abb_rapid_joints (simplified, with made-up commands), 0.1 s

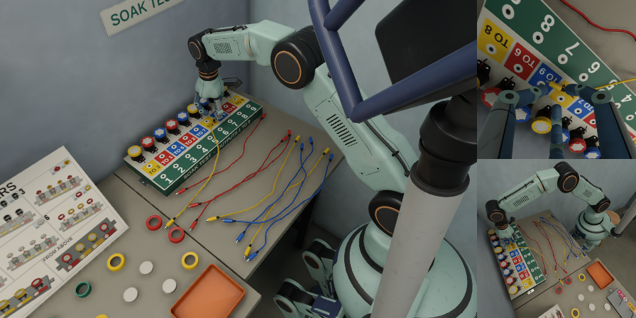R joints 7 39 64 0 66 -106, 604 -78 74, 1 -3 -100, -17 99 -3, 33, tips 0 -25 146, 22 12 147, -21 13 146. Torso joints 169. Base. Camera -1 489 781, 43 -49 -76, -77 -64 -3
MoveAbsJ [6.7,38.7,63.7,-0.2,65.6,-106.1], v10, fine, tool0;
g_MoveTo 33.4;
Set_thumb [0.0,-24.8,146.5];
Set_index [21.7,12.1,146.8];
Set_middle [-21.1,12.5,146.3];
Set_torso [168.6];
Set_base [0.0,0.0,0.0];

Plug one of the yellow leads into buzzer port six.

MoveAbsJ [6.8,38.9,65.2,-0.2,63.9,-105.8], v80, fine, tool0;
g_MoveTo 34.0;
Set_thumb [0.0,-25.6,145.9];
Set_index [22.4,12.1,147.0];
Set_middle [-21.1,12.7,146.3];
Set_base [0.2,0.0,0.0];
